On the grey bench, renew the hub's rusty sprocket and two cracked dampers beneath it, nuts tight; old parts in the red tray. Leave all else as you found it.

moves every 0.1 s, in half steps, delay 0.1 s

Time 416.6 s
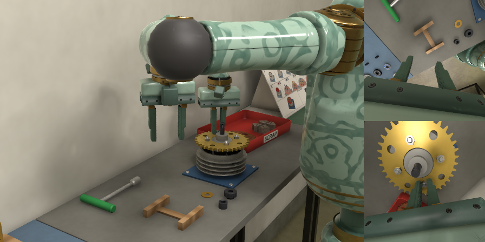C518 R524611566500600500401500485012e580554613 L492587491500600500598500519049e498525418

R500500500500620500500e497484504
R502500500500618502500
R502500500500618502500
R500500500500618500500
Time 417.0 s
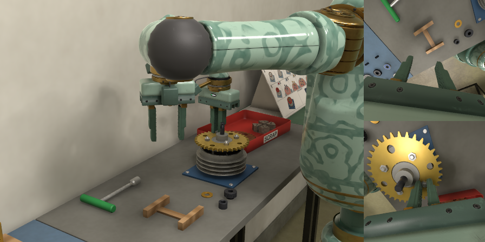C518 R524611566499600501432499574012e579550614 L492587491500600500598500519049e498525418

R500500500500618500500
R500500498500620500500
R500500498500620500500
R500500498500618500500e496482501
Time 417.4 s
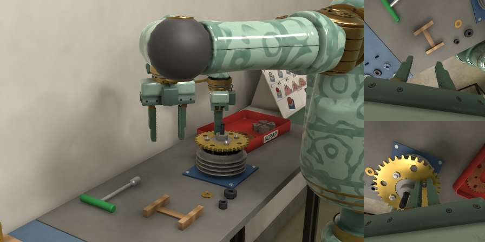C518 R524611567499600501502499600012e578544615 L492587491500600500598500519049e498525418

R500500498500618500500
R500500498500610500500
R500500498500570500500
R500500498500528500500
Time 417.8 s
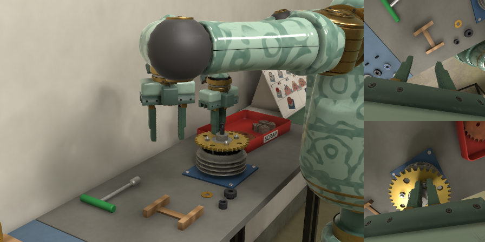C518 R524611567500600501577500563012e576540615 L492587491500600500598500519049e498525418

hold
hold
R500500498500498500510
R500500498500498500509
